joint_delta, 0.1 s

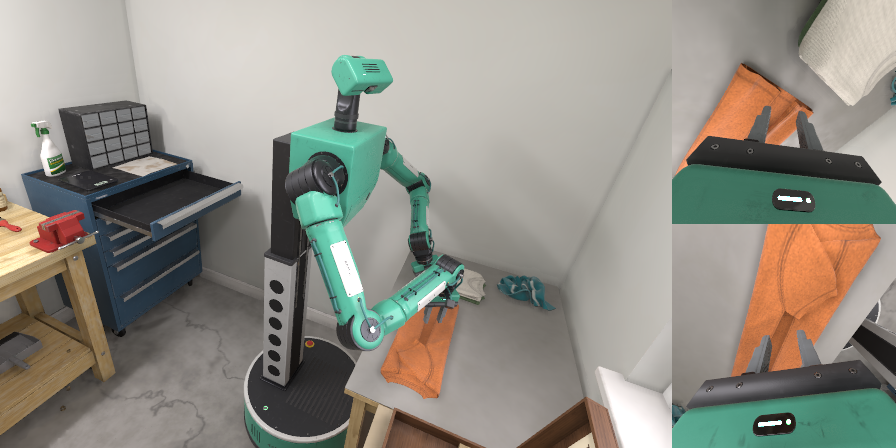R joints 37 22 -63 104 43 -101 -56, 471 -55 930, 0 0 -100, -86 -52 0, 38. L joints 37 50 -86 120 15 -75 21, 432 210 876, 43 5 -90, 78 48 40, 38. Torso joints 821. Base. Camera 461 -1053 1740, -31 83 -47, 91 40 10

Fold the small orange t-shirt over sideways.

R535463475453511511424500 L487498526500540489550500 B500500500
